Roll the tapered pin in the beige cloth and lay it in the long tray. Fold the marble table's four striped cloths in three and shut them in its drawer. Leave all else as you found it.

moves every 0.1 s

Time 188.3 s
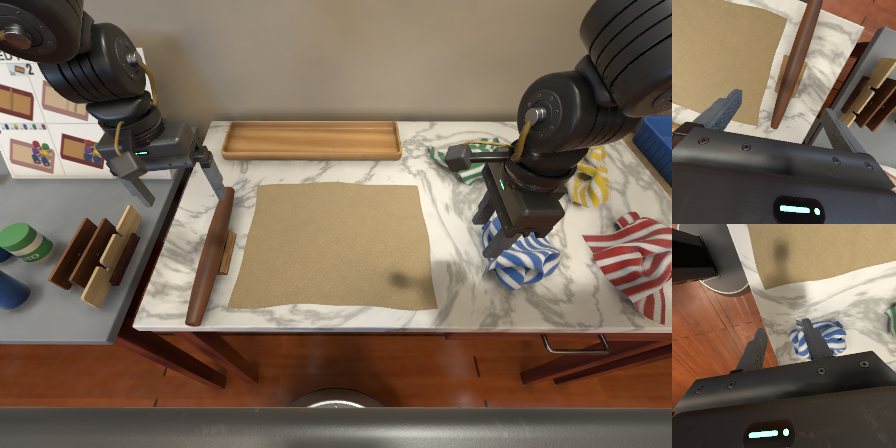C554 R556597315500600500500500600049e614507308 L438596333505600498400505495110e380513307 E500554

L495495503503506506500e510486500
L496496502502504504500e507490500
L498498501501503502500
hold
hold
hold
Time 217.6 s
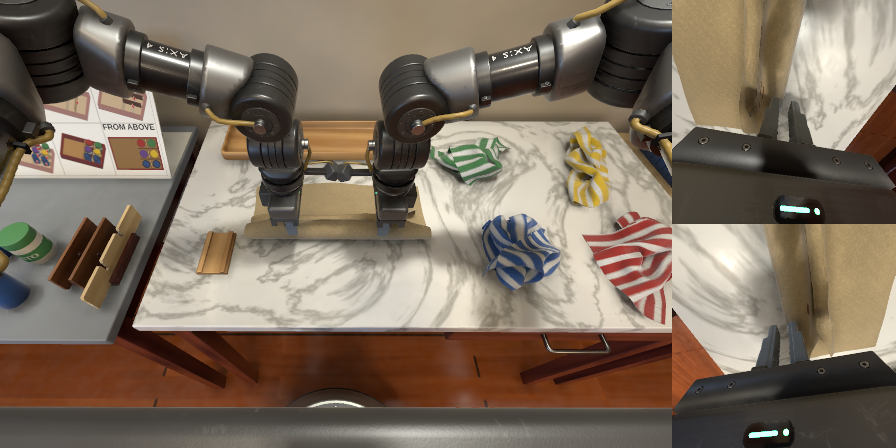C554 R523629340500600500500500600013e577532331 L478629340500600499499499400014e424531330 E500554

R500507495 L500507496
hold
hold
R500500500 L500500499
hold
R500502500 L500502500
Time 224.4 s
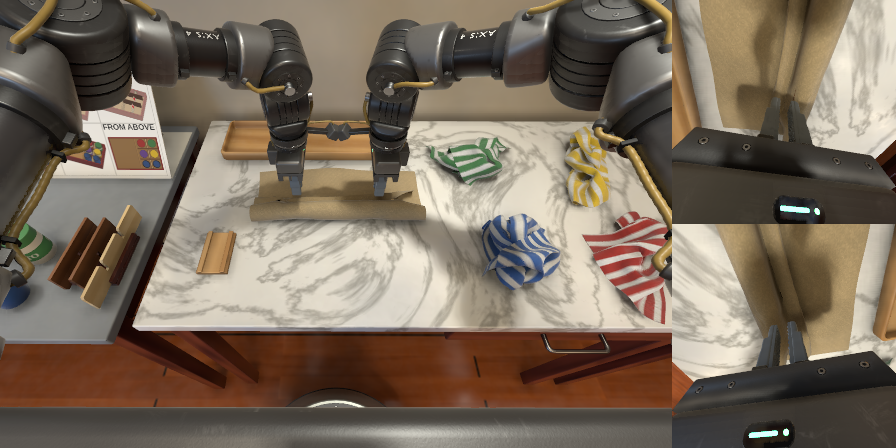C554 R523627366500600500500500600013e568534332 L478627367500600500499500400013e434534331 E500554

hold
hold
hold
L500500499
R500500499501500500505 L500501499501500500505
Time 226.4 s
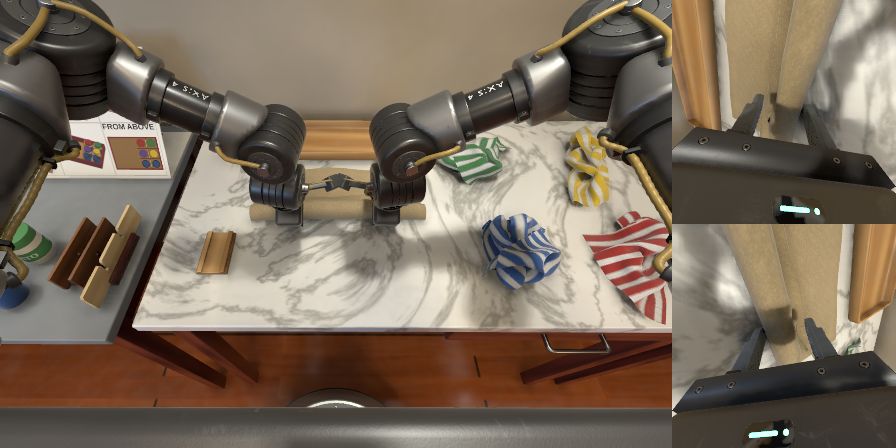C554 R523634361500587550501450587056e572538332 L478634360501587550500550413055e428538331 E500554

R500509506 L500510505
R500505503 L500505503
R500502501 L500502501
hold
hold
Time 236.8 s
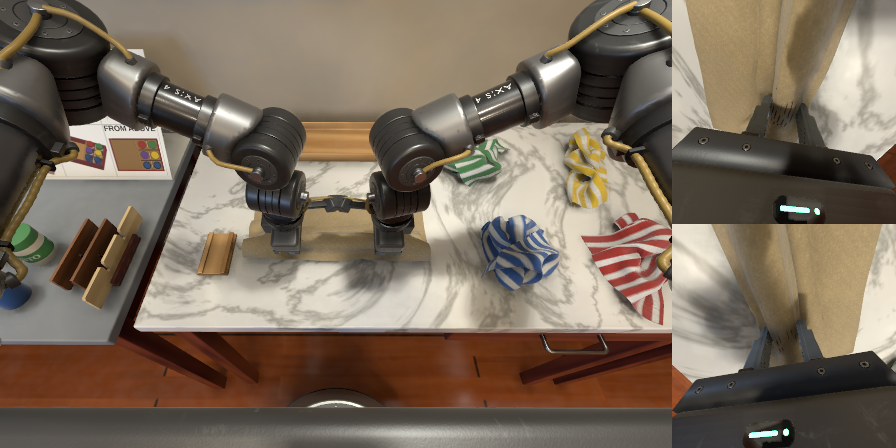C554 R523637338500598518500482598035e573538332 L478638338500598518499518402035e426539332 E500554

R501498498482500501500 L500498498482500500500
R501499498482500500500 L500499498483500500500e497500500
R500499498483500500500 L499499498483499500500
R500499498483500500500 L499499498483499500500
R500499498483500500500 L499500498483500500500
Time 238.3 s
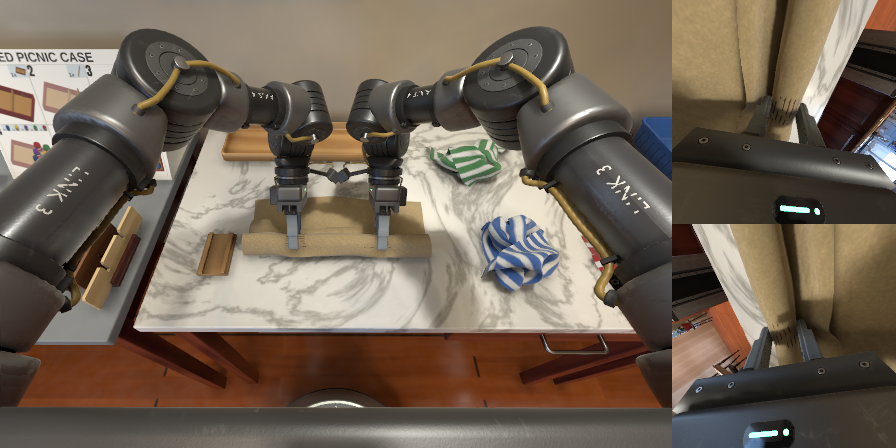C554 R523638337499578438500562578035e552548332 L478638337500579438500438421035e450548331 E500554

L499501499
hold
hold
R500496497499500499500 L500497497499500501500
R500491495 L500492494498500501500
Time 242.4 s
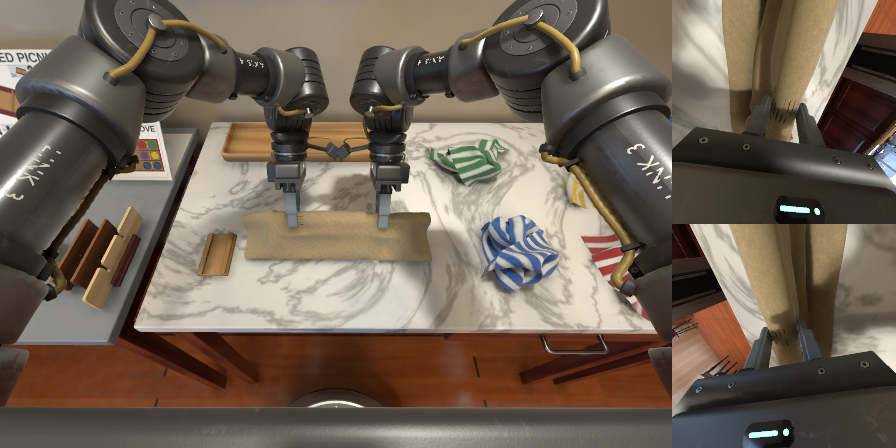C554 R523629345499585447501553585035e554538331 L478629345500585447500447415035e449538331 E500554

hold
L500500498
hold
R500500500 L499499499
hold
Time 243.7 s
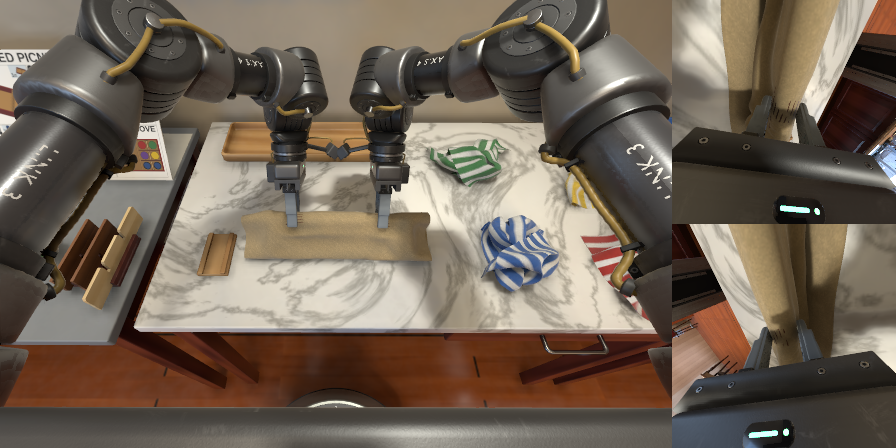C554 R523629345499585447501553585035e553538331 L478629345500585447500447415035e449538331 E500554

R500505507503500499500 L500505507503501500500
R500507509504500500500 L499507509504501500500
R500507509504500500500 L500507508504501500500
R500507508503500500500 L500507508503500500500
R500507507503500500500 L500507507503500500500
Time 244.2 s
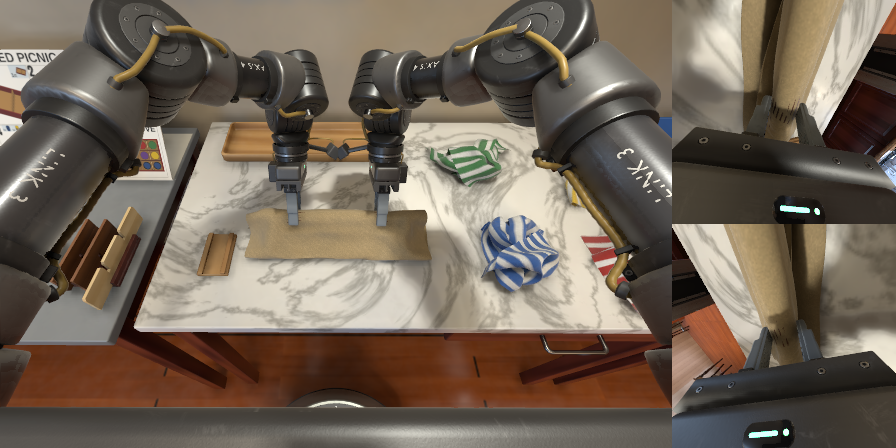C554 R523632349500588452501548588035e552540331 L478632349500588452499452412035e449540331 E500554

R500508507503500500500 L500508507503501500500
R500508507503500500500 L500508507
R500508506 L500508506502500500500
R500508505502500500500 L500507505502500500500
R500505503 L500504503
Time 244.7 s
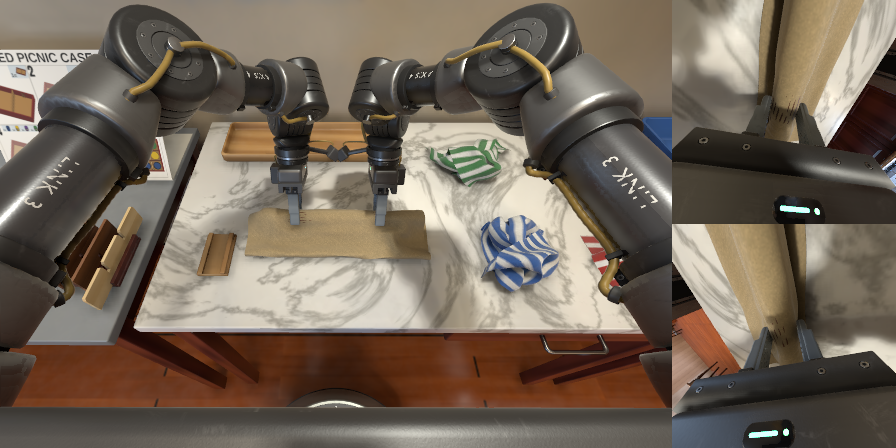C554 R523637352500590456501544590035e551543331 L478636352500590456499456410035e451543331 E500554

hold
hold
hold
hold
R500498496499500500500 L500499495499500500500
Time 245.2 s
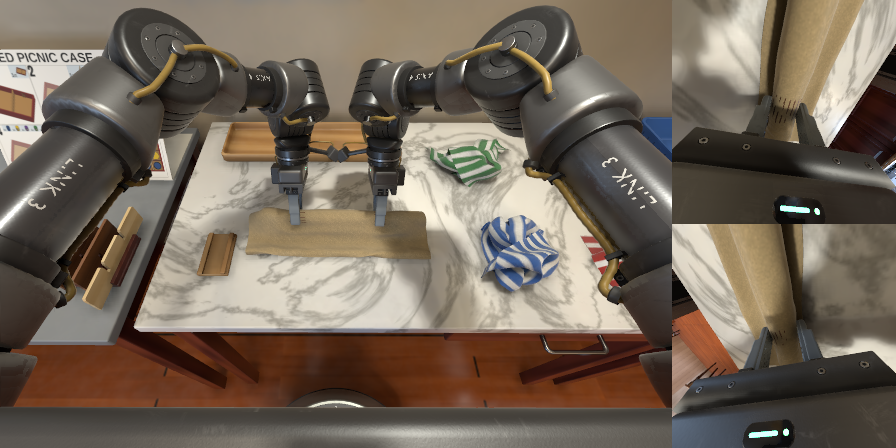C554 R523637352500590456501544590035e551543331 L478637353500590456499456410035e451544331 E500554

R500496491498500500500 L500497491498500500500
R500496488497500500500 L500497488497500500500
R500497487496500500500 L500498487497500500500
R499498487496500500500 L499499486496500500500
R499499487496500500500 L499499487496500500500
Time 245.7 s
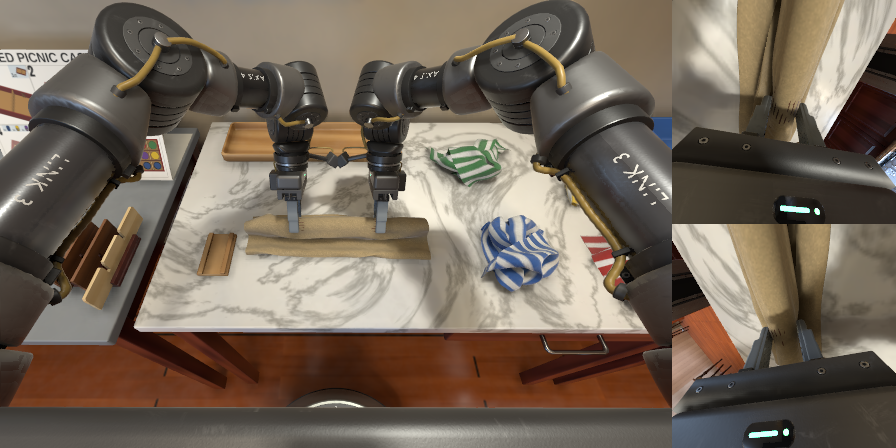C554 R523636346500587451500549587035e553542332 L478636346500587451499451413035e448543331 E500554

R500499487495500500500 L500499487496500500500
R500499486495500500500 L500499486495500500500
R500499486496500500500 L500500486495500500500
R500499487496500500500 L500500487496500500500
R500499487495500500500 L500499487496500500500
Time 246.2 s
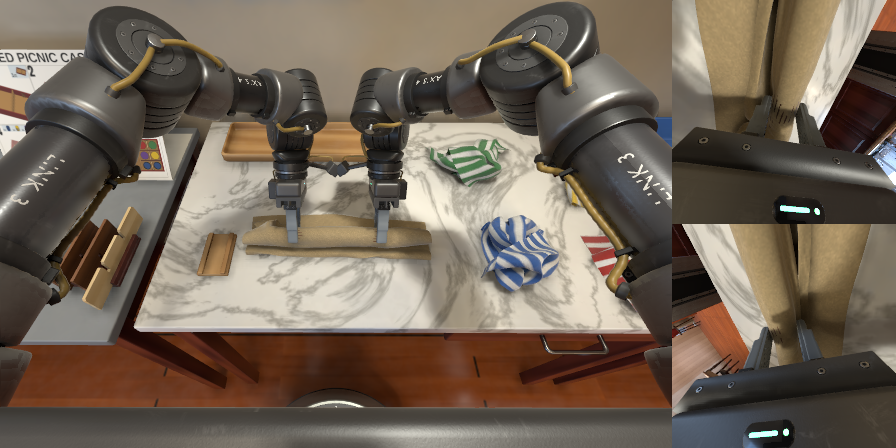C554 R523636339500583444501556583035e555543332 L478636339500583445499445417035e446544331 E500554

R500499487495500500500 L500499487496500500500
R500499487496500500500 L500499487496500500500
R500499488497500500500 L500499488496500500500
R500499493498500500500
hold
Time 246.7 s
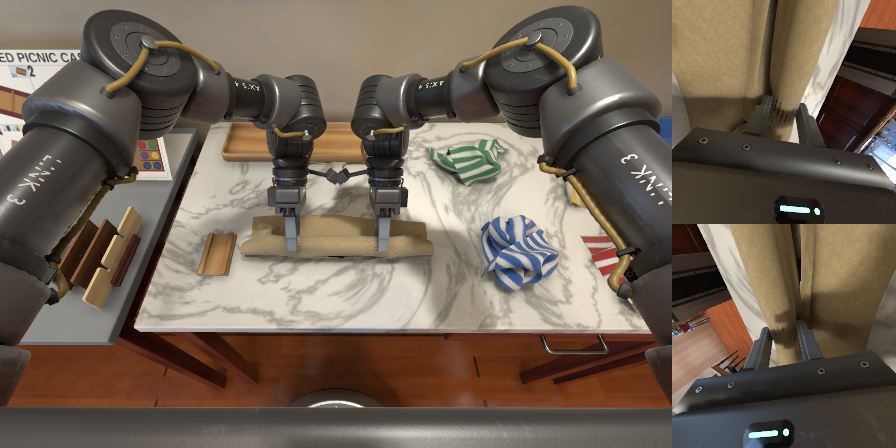C554 R523636334500580440501560580035e556543332 L478636334500580440499440420035e445544332 E500554

hold
hold
L500500499
hold
hold
Le500505499
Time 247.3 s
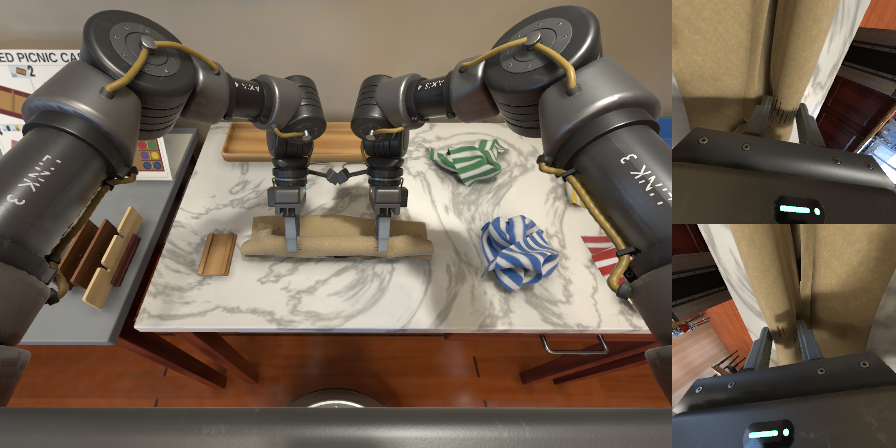C554 R523636334500580440501560580035e556543332 L478636334500580440499440420035e445544332 E500554

R500497501501500500500 L500497502502500501500
R500493505504500500500 L500492505505500501500
R500486510508500501500 L500485510508500500500
R500480513512500501500 L501480513511499500500
R500478515514500500500 L501478516514499500500e483473498
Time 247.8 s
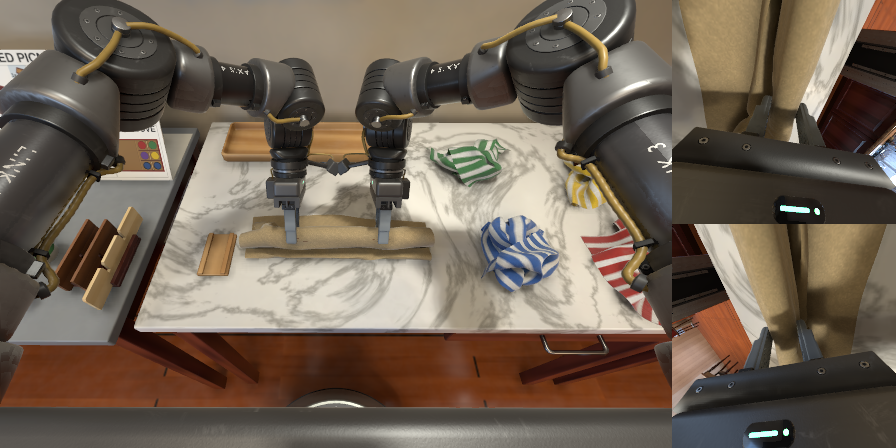C554 R523631338499586449500551586035e561538332 L478631338499586449500449414035e440540332 E500554

R500478517514500500500 L501478517515500500500
R500479518514500500500 L501479518515500500500
R500481519515500500500 L501481520515500500500
R500484521517500500500 L500483521516500500500
R500486522517500501500 L500486522517500500500
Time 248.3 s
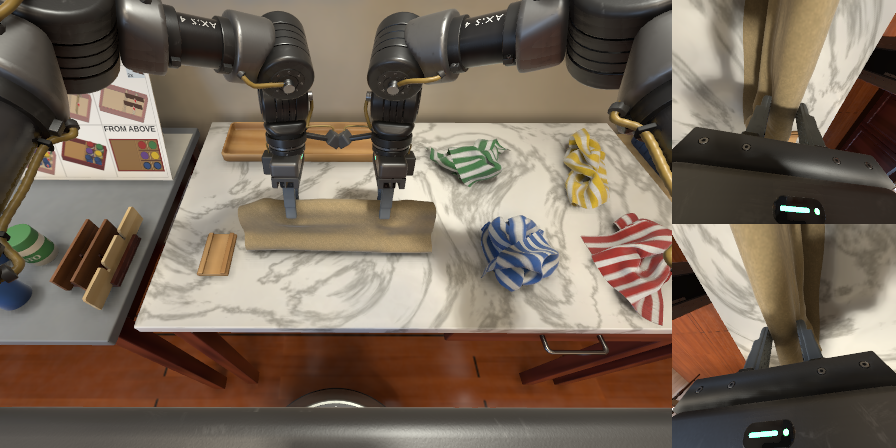C554 R523621348500597474501526597035e568526330 L478621348499597474499474403035e433528330 E500554

R500486522517500501500 L500486523518499499500
R500487523518500500500 L501487523518500499500
R499487523518500500504 L501487522517500500500
R500487523517500500500 L501487523517500500500
R500489520517500500500 L501489521518500499500
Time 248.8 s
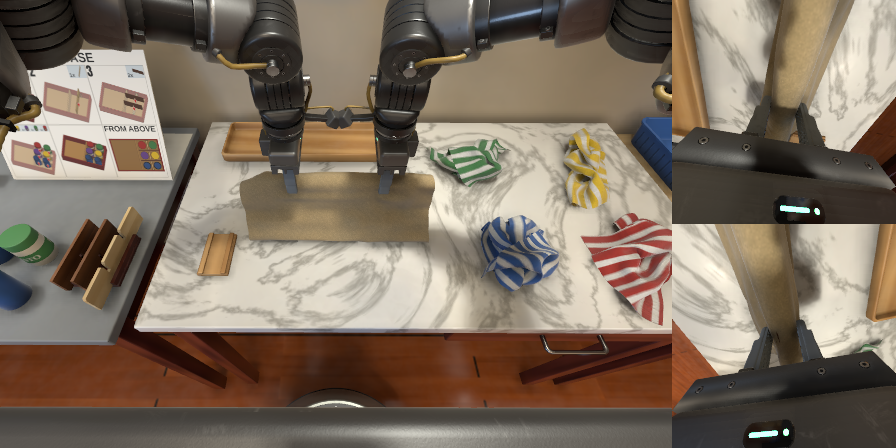C554 R523614359500600503501497600034e572519328 L478614359499600503500503400035e429521328 E500554

R500493517518500500500 L500493517518500499500
R499497511517500500500 L500497511516500500500
R499502505514500500500 L500502505514500500500
R500508499513500500500 L501508499513500500500
R500513495512499500500 L501513494512500500500
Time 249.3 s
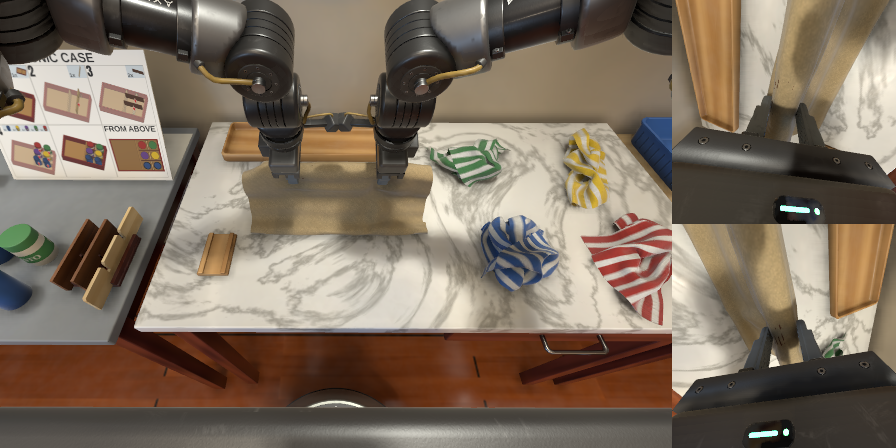C554 R523614365500594534501466594035e574518327 L478613365499594534499534406035e426520327 E500554

R500515491512499500500 L500515491512500500500
R499515490512500500500 L500515490512500500500
R499515489511500500500 L500516489511500500500
R499515489509500500500 L500515489509500500500
R500514489508500500500 L501514489507500500500
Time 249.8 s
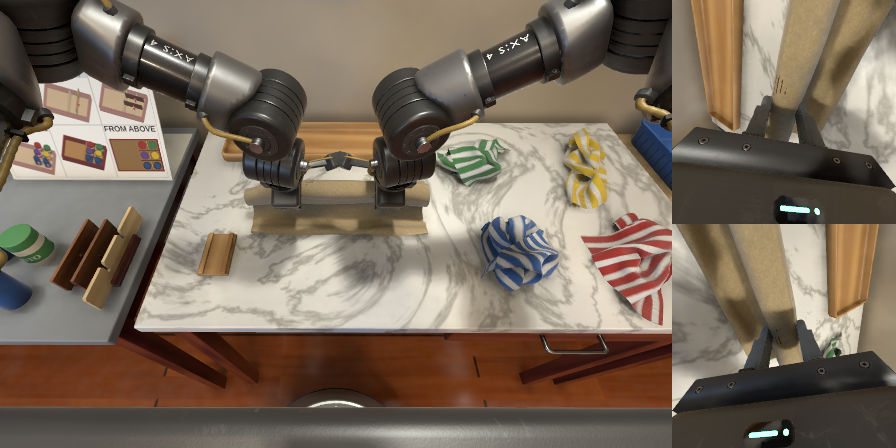C554 R523622360500586552501448586035e570523329 L478622361499585553500553415035e430526329 E500554

R500513488506500500500 L501513488506501500500
R499512488505500500500 L500512488505500500500
R499511488505499500500 L500512488504500500500
R499512488505499500500 L500512488504500500500
R500512488505500500500 L500512488505500500500
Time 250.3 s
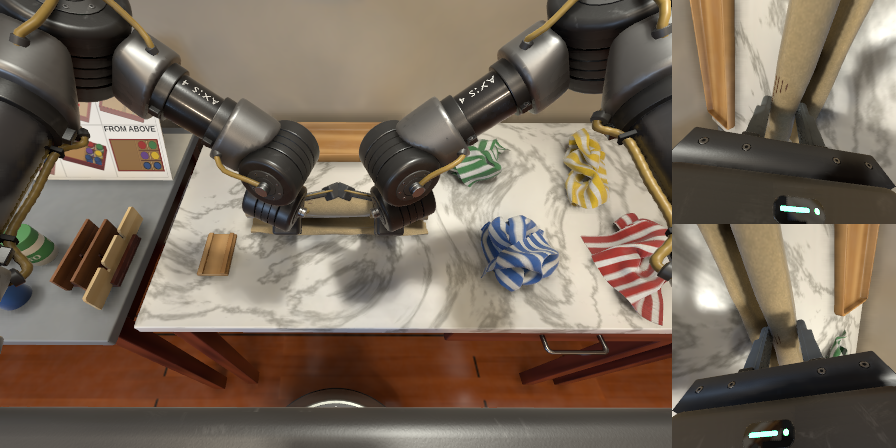C554 R523628355500581559500441581034e563529331 L478628355500580560500560420035e437532331 E500554

R499512488504500500500 L500512488504500500500
R499511489503500500500 L500511489503500500500
R499509490502500500500 L500510490
R500509490 L500510490501500500500
R500509490 L500509490
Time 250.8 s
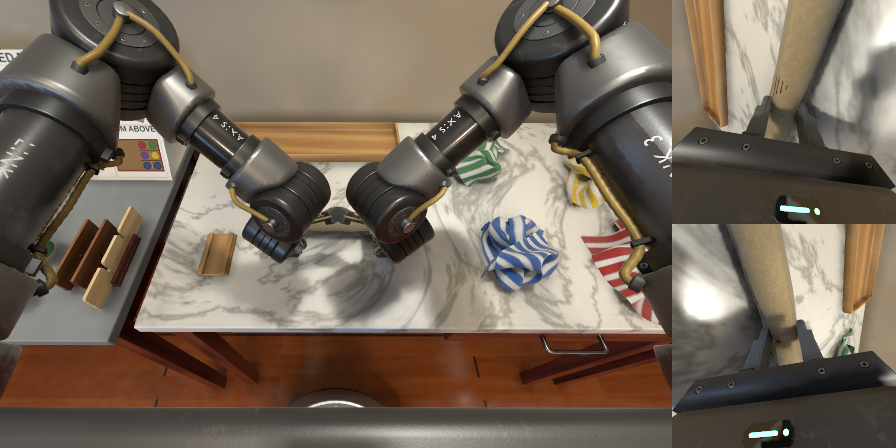C554 R523634349500577564500436577034e554535331 L478634349500576564500564424035e444538331 E500554

R500508491 L500508491
R500506493 L500506493
R500503496 L500503496
Le497506501
hold
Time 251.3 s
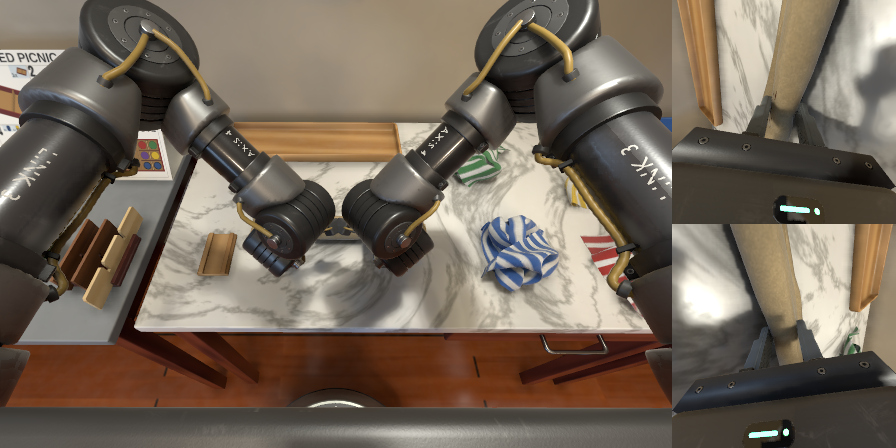C554 R523637346500577564500436577034e551538331 L478637346500576565500565424035e447541331 E500554

hold
hold
R500500500
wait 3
R500499500 L500499500
R500495503497500500500 L500495503496500500500e492488499
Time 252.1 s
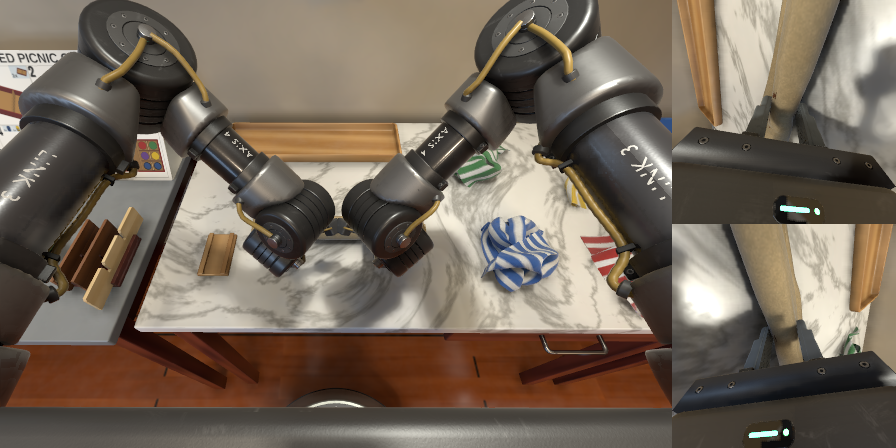C554 R523637346500577564500436577034e551538331 L478637346500576565500565424035e446542331 E500554

R500490505493500500500 L500490505492500501500
R501485508490500500500 L501485507489501501500
R500481509489500500500 L501481509488501500500
R500481509488500500500 L500481509487500499500
R499480509488500501500 L500481509487500499500
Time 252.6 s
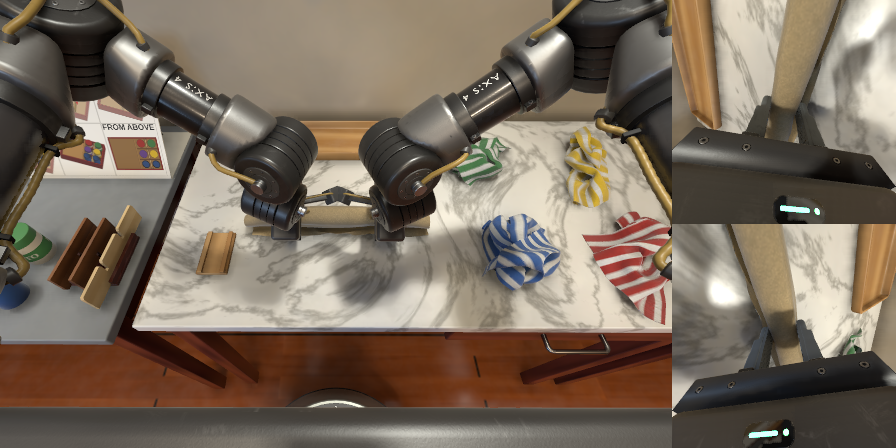C554 R523628350501587549500451587034e566527330 L478628350499587549499549413035e433530330 E500554

R500480508488500501500 L500481509487501500500
R500480508488500501500 L501480508487501500500
R500480508487500500500 L501480507486500500500
R500480508486500500500 L500480507485500500500
R500480507485500500500 L500481507485500500500e499486496
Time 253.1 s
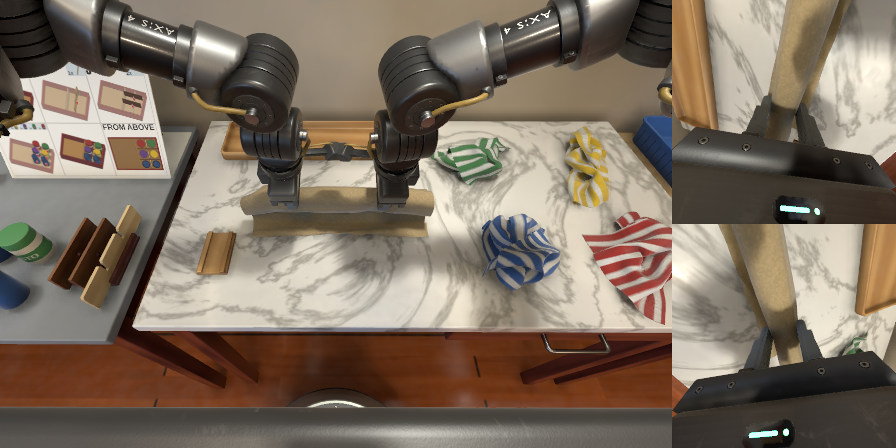C554 R523618354501596527500473596034e575520328 L478618354500596526499526404035e425523328 E500554

R500480507485500501500 L501480507485500500500e506483495
R500479507485500500500 L501479507484500500500e510485496
R500479507484501500500 L501479507484500500500
R499479507484501500500 L500479507485500500500
R499480506485500500500 L500480506485501500500
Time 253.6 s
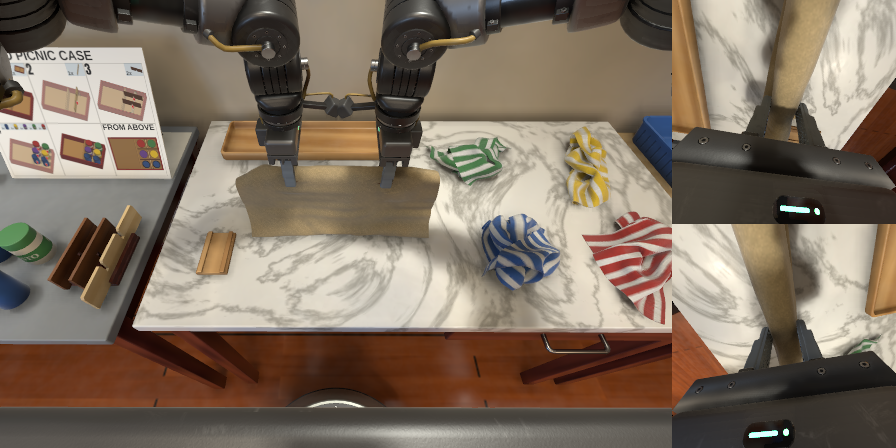C554 R523607358500600499501501600034e572516327 L478607358500600498499498400035e429516327 E500554

R499481506487500500500 L500482505486501501500
R500484504489500500500 L501485504489500501500
R500491502493500500500 L501490502494500500500
hold
R499500500
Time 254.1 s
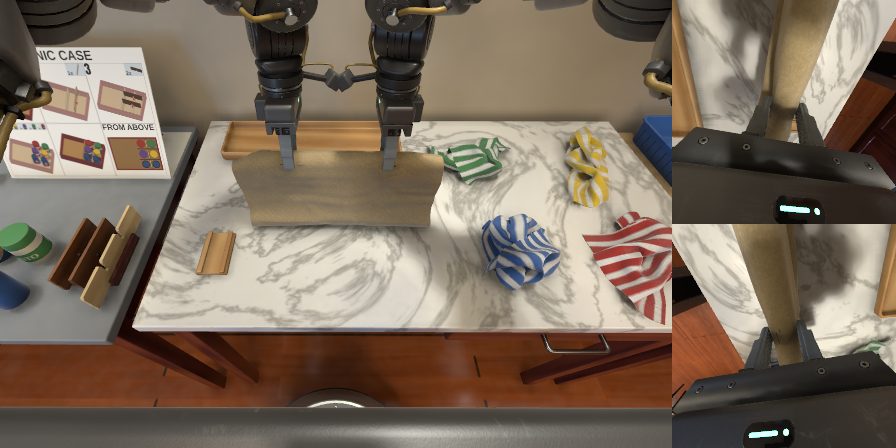C554 R523601360500599483500517599034e564514326 L478601360500598482499482402035e438515326 E500554

hold
hold
hold
hold
hold
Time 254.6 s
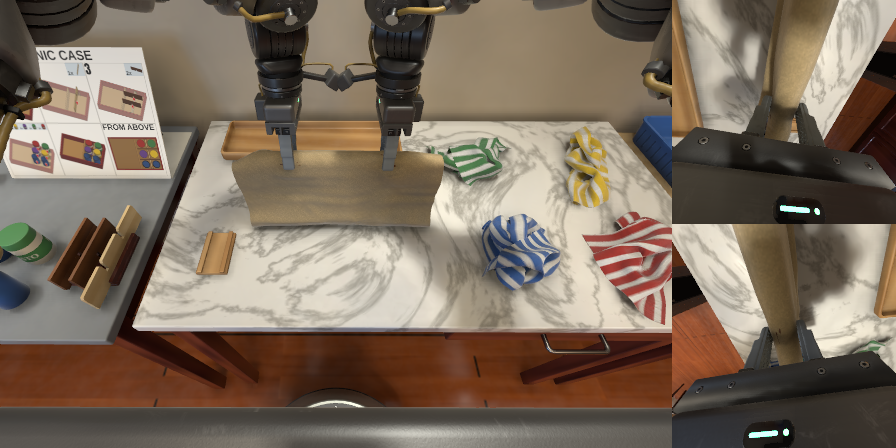C554 R523601360500599483500517599034e564514326 L478601360500598482499482402035e438515326 E500554

hold
hold
hold
hold
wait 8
R499500500 L501500500
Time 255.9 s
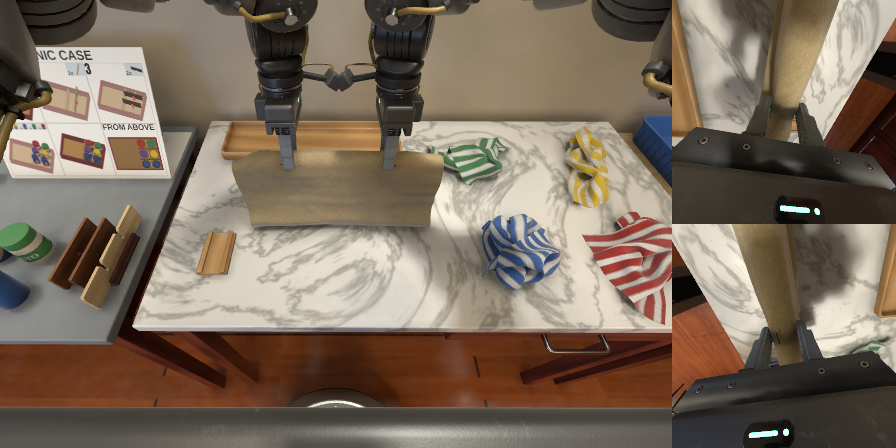C554 R523600360500599483500517599034e564514326 L478601360500598482499482402035e438515326 E500554

R499496504502501500500 L501496504502500500500
R499491509505501500500 L501491509505500500500
R500486514508500500500 L501486513508500500500
R500484517509500500500 L501484516509500500500
R499485520510501500500 L501484519510499500500
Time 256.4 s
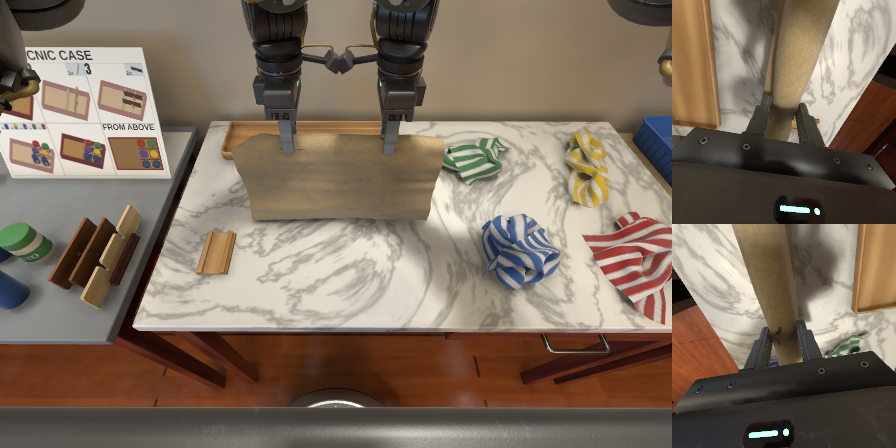C554 R523595365500600492500508600034e564511325 L478595366500600491499491400035e438512325 E500554

R499487522510501499500 L501487521510500500500
R499491524510500499500 L501491524510500500500
R499494525510500500500 L500494525510500500500
R500497526510501500500 L501497526510500500500
R500499527510501500500 L501499527510500500500
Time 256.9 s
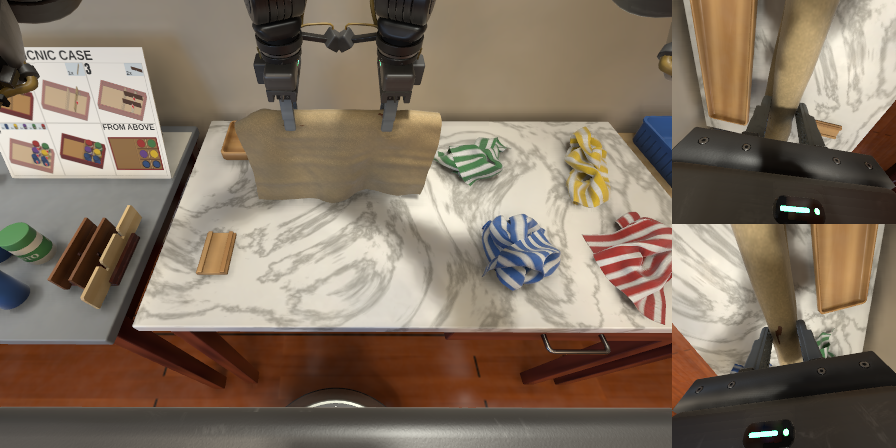C554 R523591379501599510501490599034e562509324 L478591379499599510499510401035e440510324 E500554

R500500528510500500500 L501500527510500500500
R500501528510500500500 L501500527510500500500
R500500527510500500500 L500501527510500500500
R500500526510500500500 L500501526510500500500e502503501
R500502520509500500500 L501503520509500500500
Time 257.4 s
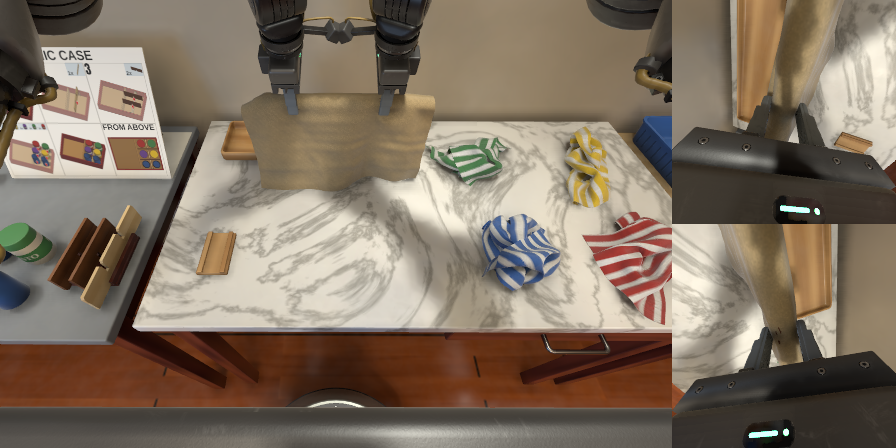C554 R523591393501596527500473596034e560512325 L478591393500596527499527404035e442513325 E500554

R500505512508501500500 L501505512508500500500
R500508501506500500500 L501509501506500500500
R499510493505500501500 L500511492505500499500
R499512488504500501500 L500512488504500499500
R499512487504500500500 L500512487504500500500
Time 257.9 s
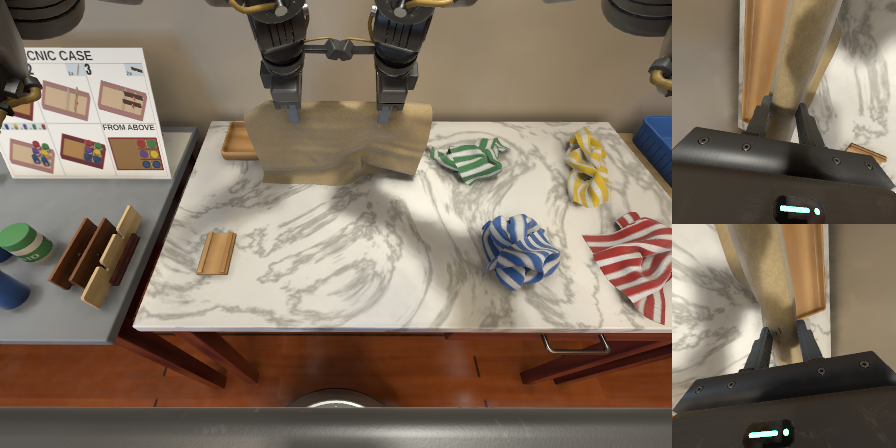C554 R523597392500593536501464593034e565513326 L478596392500593536499536407035e437514326 E500554

R499513487503500500500 L500514486503500500500
R500514486503500500500 L501514485503500500500
R500514484 L500514484503500500500
R499514483503500501500 L500514483
R499514482503500501500 L500514483502500499500
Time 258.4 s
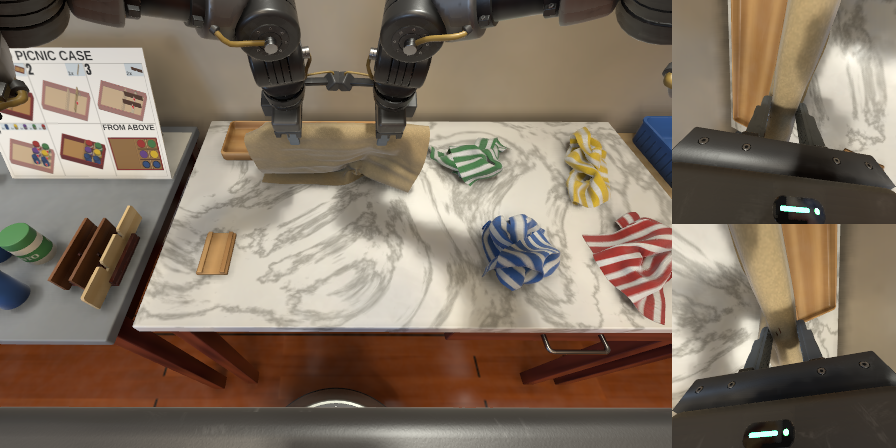C554 R523603385500591541500459591034e570515326 L478603385499591540500540409035e431516326 E500554

R499513483503500500500 L500514483503500500500e494502500
R500514483502500500500e501502500 L500514483503500500500e496502500
R500514483502500500500 L501514483502500500500e497504501
R499513483503500500500 L500514483502500500500e497505502
R499514483503500500500 L500514483502500500500e498505502
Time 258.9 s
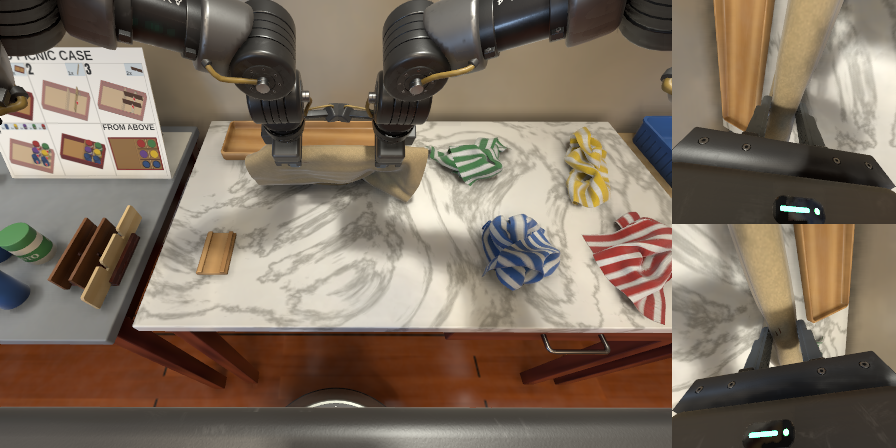C554 R523611376501589545501455589034e571516327 L478611376499589545500545411035e429518327 E500554

R500514483503500500500 L500514483503500499500e499506502
R500514483 L501514483
R499514483502500500500 L500514483502500500500
R499514484503500500500 L500513484503500500500
R499513484503500500500 L500513484503500500500
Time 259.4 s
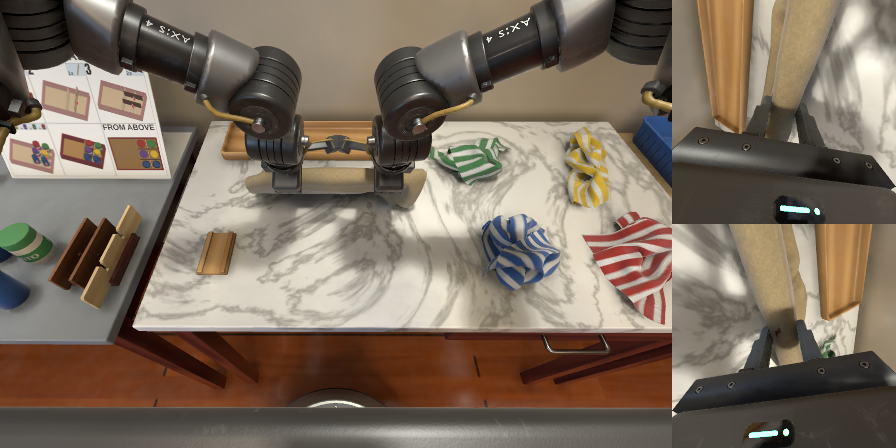C554 R523619367501587550501450587034e570520328 L478619367500587550500550413035e429521328 E500554

R500512485503500500500 L501512485503500500500
R500511486503500500500 L501511486503500500500
R499511487503500501500 L500511486
R499511486503500501500 L500511486502500500500
R499511486503500500500 L500511487503500500500
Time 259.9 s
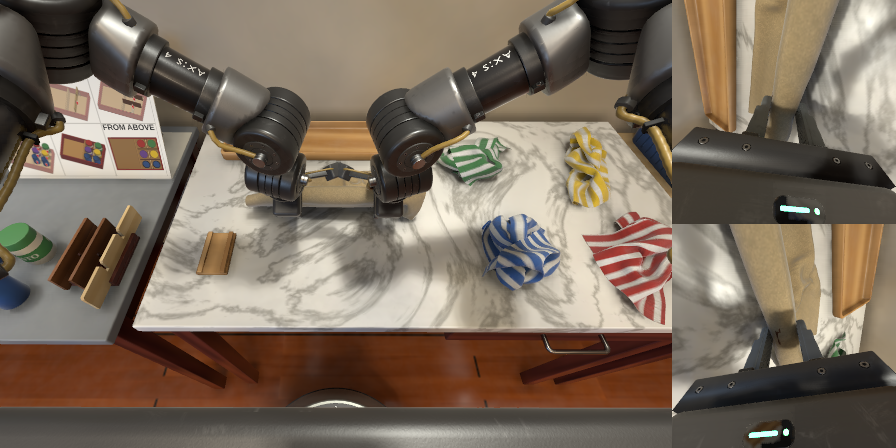C554 R523625359501584554501446584034e567524329 L478625359499584554499554416035e432525329 E500554

R499511487503500500500 L500511487503500499500
R499511487503499500500 L500511486503500499500e511506501
R500511486503499500500 L501511486503500500500e515506501
R500510486503500500500 L501510487503500500500
R500509487503500500500 L501509488
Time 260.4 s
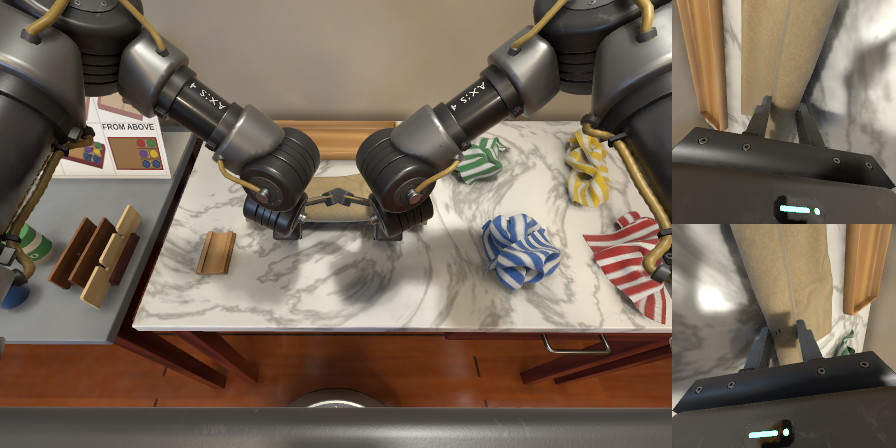C554 R523631352501581558501442581034e561529331 L478631353500581559499559419035e439530330 E500554

R499508488 L500508488501500500500
R498508489501500500500 L500508489501500500500
R499508489501500500500 L500507489
R500507490 L501507489501500500500
R500506491 L501506491
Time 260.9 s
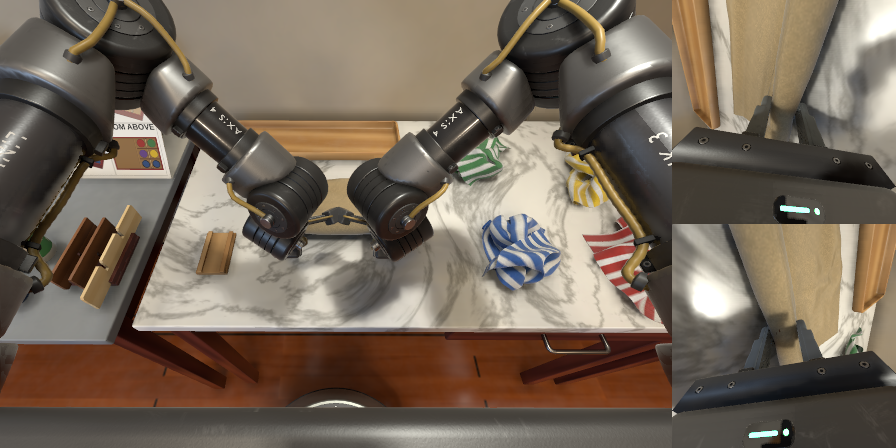C554 R523635347501580560501440580034e555533331 L478635347500580560499560420035e444534331 E500554

R499504494501500500500 L501504494
L500501498
L500500499500500499500
R499499500
L501499500
hold
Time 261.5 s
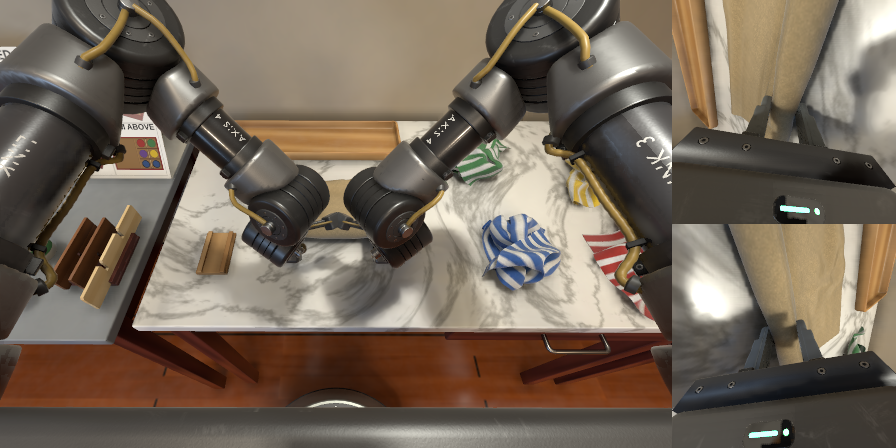C554 R523636346501580560501440580034e553534331 L478636346500580560499560420035e446535331 E500554

hold
R500500499494499500500 L500500499494500500500
R500500498488499500500 L500501498488499500500
R500500498484499501500 L500501499484499500500
R500501497482500501500 L500501498482500499500
